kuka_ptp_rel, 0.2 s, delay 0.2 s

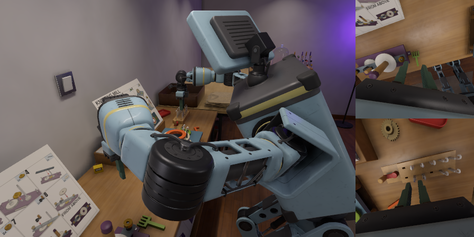R joints 118 63 -87 77 -91 91 12, 554 -496 106, 0 0 -100, 1 -100 0, 18. L joints 150 57 -110 107 -73 91 17, 484 310 211, -1 -1 -100, -49 -87 1, 34. Torso joints 363. Base. Camera 168 761 620, 29 -86 -41, -95 -30 -4

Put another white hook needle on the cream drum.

R: PTP_REL {A1 -1.51, A2 -0.18, A3 -0.22, A4 -0.27, A5 -0.30, A6 -1.68, A7 -0.06}
